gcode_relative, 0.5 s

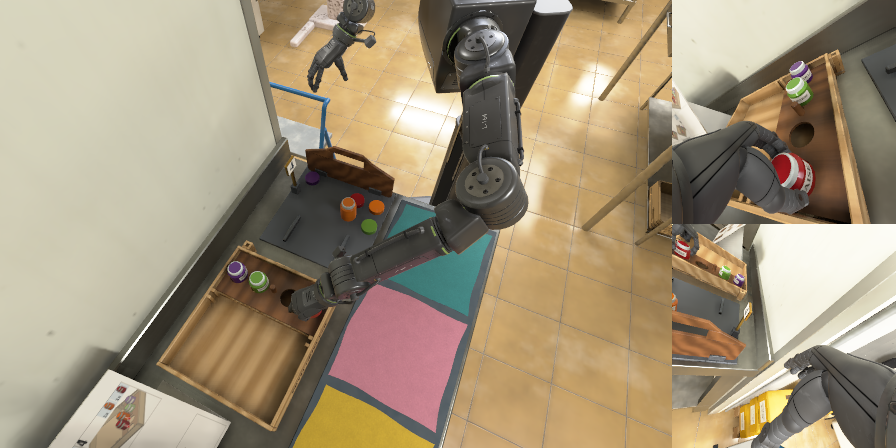R 378 -29 222, 0 0 -100, 92 39 0, 81, tips 13 -10 103, 18 89 104, 3 90 105, -11 90 102, -24 88 86. L 458 568 57, -3 -4 -100, -99 -12 3, 39, tips 14 -8 104, 20 -59 105, 5 -59 105, -8 -36 47, -19 -35 43. Base. Camera 381 839 857, 0 -53 -85, -100 5 -3

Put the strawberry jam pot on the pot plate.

T2 G91 G1 X0.0 Y0.0 Z0.0 A0.0 B0.0 C0.0 S46.1
T2 M100 (thumb) -1.6 14.4 1.0
T2 M100 (index) 1.7 -9.6 1.1
T2 M100 (middle) 0.5 -7.9 1.2
T2 M100 (ring) 0.1 1.2 0.0
